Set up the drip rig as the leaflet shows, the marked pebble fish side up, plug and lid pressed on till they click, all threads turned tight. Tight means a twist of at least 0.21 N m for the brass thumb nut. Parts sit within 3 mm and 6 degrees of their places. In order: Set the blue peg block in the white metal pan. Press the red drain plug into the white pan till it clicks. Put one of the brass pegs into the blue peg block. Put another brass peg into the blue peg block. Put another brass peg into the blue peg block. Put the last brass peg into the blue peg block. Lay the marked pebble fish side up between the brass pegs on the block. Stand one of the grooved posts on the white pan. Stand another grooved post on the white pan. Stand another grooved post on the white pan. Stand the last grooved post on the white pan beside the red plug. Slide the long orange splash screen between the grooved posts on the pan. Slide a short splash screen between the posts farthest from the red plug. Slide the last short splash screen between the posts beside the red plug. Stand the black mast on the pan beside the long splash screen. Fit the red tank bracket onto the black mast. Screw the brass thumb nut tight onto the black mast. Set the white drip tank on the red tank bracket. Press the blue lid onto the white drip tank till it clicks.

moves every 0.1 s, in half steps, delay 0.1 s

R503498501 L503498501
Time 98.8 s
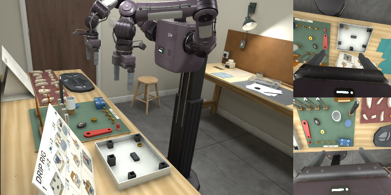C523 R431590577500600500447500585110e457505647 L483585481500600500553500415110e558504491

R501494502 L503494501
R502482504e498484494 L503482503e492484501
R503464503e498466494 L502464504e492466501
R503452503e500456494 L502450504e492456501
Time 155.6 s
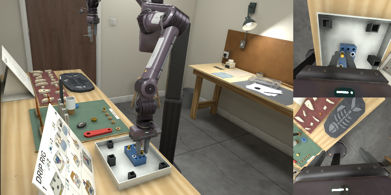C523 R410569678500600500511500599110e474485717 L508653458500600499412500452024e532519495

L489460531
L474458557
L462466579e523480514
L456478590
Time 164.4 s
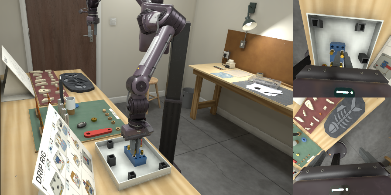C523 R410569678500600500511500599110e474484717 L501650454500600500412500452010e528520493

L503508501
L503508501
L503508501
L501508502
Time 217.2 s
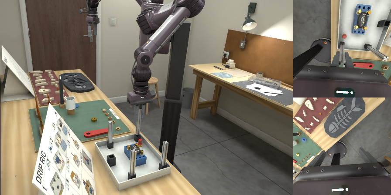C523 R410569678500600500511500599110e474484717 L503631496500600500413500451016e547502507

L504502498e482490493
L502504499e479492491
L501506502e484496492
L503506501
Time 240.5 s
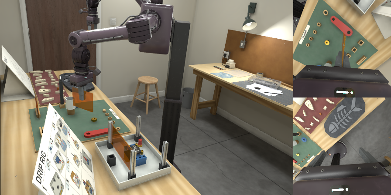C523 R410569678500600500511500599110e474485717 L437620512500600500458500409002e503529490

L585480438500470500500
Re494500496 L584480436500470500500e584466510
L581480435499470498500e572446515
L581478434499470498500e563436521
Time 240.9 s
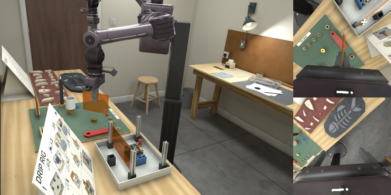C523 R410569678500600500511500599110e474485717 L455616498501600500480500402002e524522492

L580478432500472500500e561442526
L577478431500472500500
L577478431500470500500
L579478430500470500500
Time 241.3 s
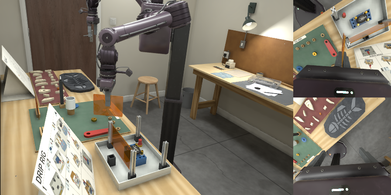C523 R410569679500600500511500599110e474485717 L472611482501600500502500400002e537512498

L578480428500470500500
L574480428497470499500
L571480427497470499500e521494515
L573480426500470500500e515498511
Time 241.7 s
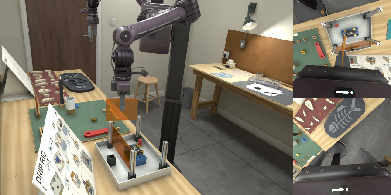C523 R410569678500600500511500599110e474485717 L488607466501600500525499403002e545509503

L573478426500470500500e509496507
L573478426500472500500
L575484425500476500500
L573492426497482499500
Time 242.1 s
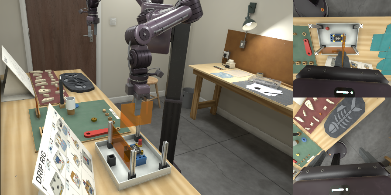C523 R410569678500600500511500599110e474485717 L504603449501600501545500411002e546508504

L562504437497490499500
L551518450
L532534469
L514544487
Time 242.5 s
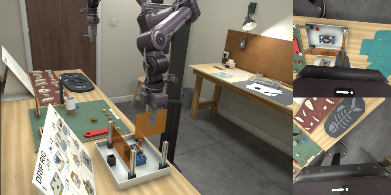C523 R410569678500600500511500599110e474485717 L515607437501600500549500413002e542510501

L506538498
L503524503
L503510503
hold
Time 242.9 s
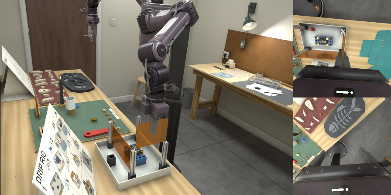C523 R410569678500600500511500599110e474485717 L516614437501600500549499413002e541513500

hold
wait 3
L502498504
hold
hold
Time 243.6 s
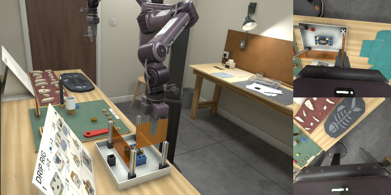C523 R410569678500600500511500599110e474485717 L515614437501600500549499413002e541513500

hold
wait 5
L501500502501500502500
hold
L501502502501500502500
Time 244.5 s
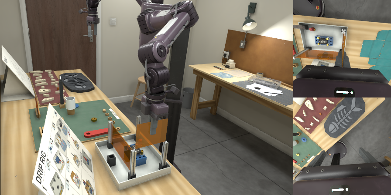C523 R410569678500600500511500599110e474485717 L515614437501600500549500413002e541513500

L501504502
L503506501
L503506501
L501506502
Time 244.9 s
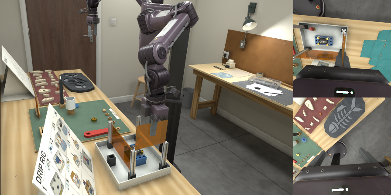C523 R410569678500600500511500599110e474485717 L515616437500600501549501413002e541514500

L502508504
L503506503
hold
hold
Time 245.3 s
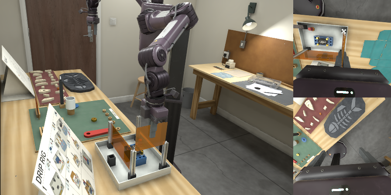C523 R410569678500600500511500599110e474485717 L515617437500600501549500413002e541515499

hold
L501514502
L503532501
L503546501
L503554501
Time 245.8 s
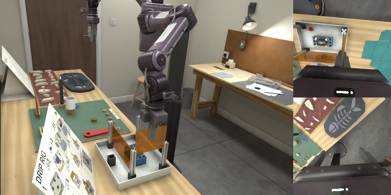C523 R410569679500600500511500599110e474485717 L515624437500600501549501413002e539518498

L501558502
L503556501
L503552503
L502544504
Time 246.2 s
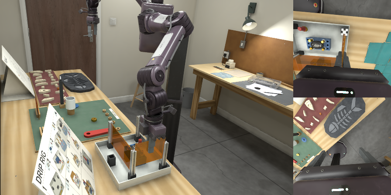C523 R410569678500600500511500599110e474485717 L515637437500600501549501413002e536525496

L503530503
L503518501498500501518
L503508501
hold
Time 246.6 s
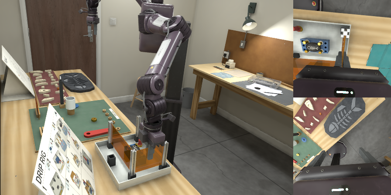C523 R410569679500600500511500599110e474485717 L515642437500600500549500413002e535528495

hold
hold
hold
hold
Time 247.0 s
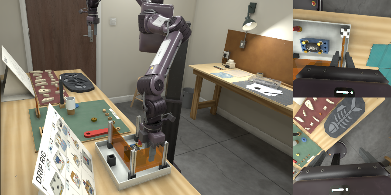C523 R410569678500600500511500599110e474485717 L515642437500600500549500413020e535528495

hold
L503476501
L501454502
L498440505e512474508
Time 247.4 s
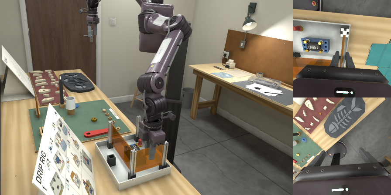C523 R410569678500600500511500599110e474485717 L515637437500600500549500413020e537525496

L491434510e517474510
L470440526500502500500
L446454542500506500500
L426472557502512499500
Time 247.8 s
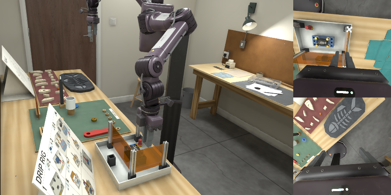C523 R411569678500600500511500599110e474485717 L508625442500600500547500412020e541519499

L416484564502518499500
L412492565500524500500
L412498565500530500500
L412500565501532502500
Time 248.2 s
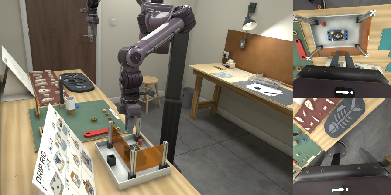C523 R410569678500600500511500599110e474485717 L489623455501600500530500405020e538517498

L412500565501530502500e470512485
L412500565500530500500
L412500565500532500500
L412500565500530500500
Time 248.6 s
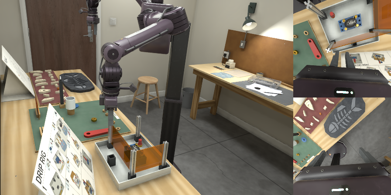C523 R410569678500600500511500599110e474484717 L469623469501600500507500400020e530519494

L413500567501530502500
L415500566501530502500
L416498564500530500500
L421498559500528500500
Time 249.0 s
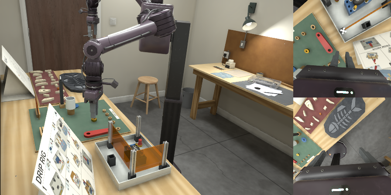C523 R410569678500600500511500599110e474484717 L449623483500600500484500401020e516523490

L429500554500526500500
L448500541500520500500
L466498527501512502500
L485498515
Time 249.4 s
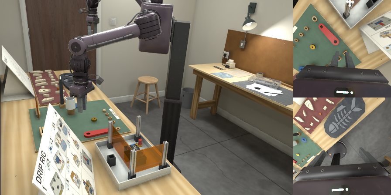C523 R410569678500600500511500599110e474484717 L436624492500600500469500405020e505526490

L498496505500502500500
hold
L503498501
hold
L504500500 B500500499
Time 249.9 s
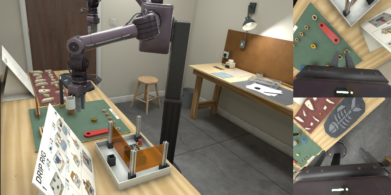C523 R410569678500600500511500599110e474484717 L436624493501600500468500405020e504526490

L507498497498498501500 B500500497
L510498493 B500499496
L514498492500498500500 B500498494
L517496489500496500500 B500498492
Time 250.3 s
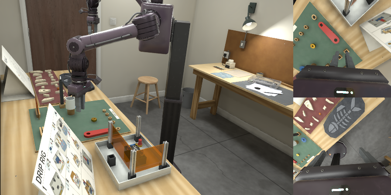C523 R411569680500600500512500599110e475484718 L436624492500600500468500405020e504526490

L518496486500496500500e512506497 B499498490
L522498484500496500500e515504500 B499498489
L525498481501494502500 B500498488
L527498478500494500500 B500498486
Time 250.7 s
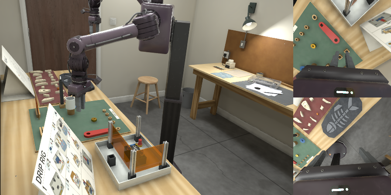C523 R413569684500600500515500599110e479485721 L436624493500600500468500405020e504525492

L526498474500494500500 B500497484
L530498472500494500500 B499496483
L532498473500494500500 B499496482
L536498472500492500500 B499496481
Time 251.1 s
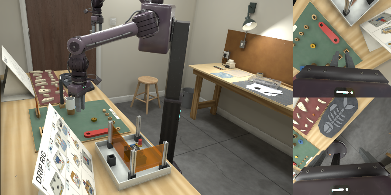C523 R417569691500600500520500598110e485485725 L436624492500600500468500405020e503524495

L538498467498490501500 B500496480
L537498465498492501500 B500496479
L537498465500492500500 B499496478
L539498464500492500500 B499496477
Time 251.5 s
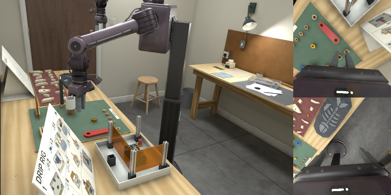C523 R422569700500600500526500596110e492485729 L436624493500600500468500405020e502521499

L541498463500490500500 B499495477
L543498462500490500500e527496502 B499495477
L544498464500490500500e527498502 B499495476
L541498463500490500500e527494502 B499496476
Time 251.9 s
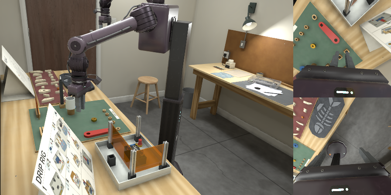C523 R429569710500600500533500594110e501485734 L436624493500600500468500405020e501520504

L540498461500492500500e520492502 B499496476
L542498461500492500500e520494502 B499495476
L542498461500490500500 B500495476
L541498463498490501500 B500495477
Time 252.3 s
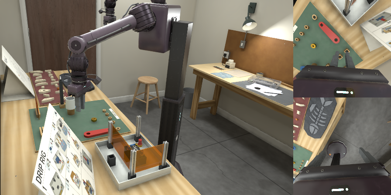C523 R437569719500600500540500592110e510485737 L436624493501600500468501405020e499518508

L542498465498492501500 B499496477
L540498466500492500500 B499496478
L537498465500490500500 B499496479
L535498466500492500500 B499496480
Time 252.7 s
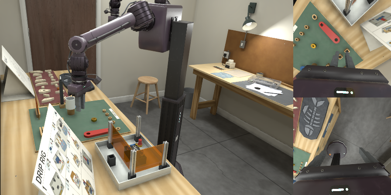C523 R445569727500600500547500589110e519485740 L435624493500600500468500405020e497516513

L534498468500494500500 B499496481
L533498471500492500500 B500496482
L530498474500492500500 B500497483
L527498476500494500500e515504500 B500497484
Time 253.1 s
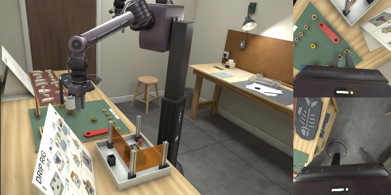C523 R452569733500600500552500586110e526485742 L436624493501600500468500405020e494515517

L525498477500494500500 B499497485
L524498479 B499497487
L522498480500496500500 B500498488
L521498483 B500498490
